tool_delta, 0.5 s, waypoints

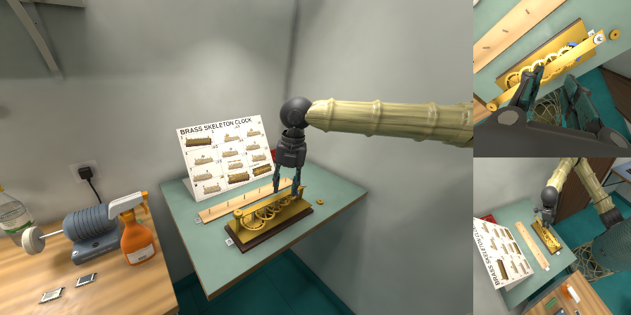R 155 352 483, -1 100 0, 95 1 -30, 40. Base. Camera 1350, 0 46 89, 100 0 0

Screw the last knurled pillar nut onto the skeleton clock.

R627630506499500432500 B500500500
